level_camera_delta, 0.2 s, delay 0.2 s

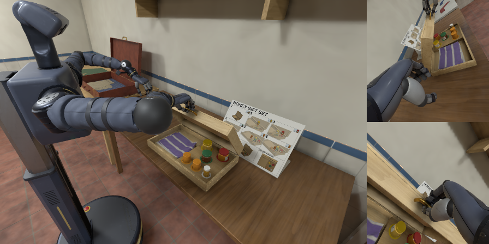R 30 402 794, 48 83 27, 54 -53 66, 0, tips 16 41 123, 20 51 125, 4 50 124, -13 52 122, -28 50 110. L -256 445 1093, 16 98 -8, -89 18 42, 42, tips 15 -19 125, 21 -75 126, 4 -75 125, -13 -76 122, -28 -78 109. Base. Camera 708, 1 51 86, 100 -2 0

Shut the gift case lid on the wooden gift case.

R450559452501500499500t500513495i499492497m500499499r501495498l500500500 L499500499500500500501t500499500i500500500l500500500
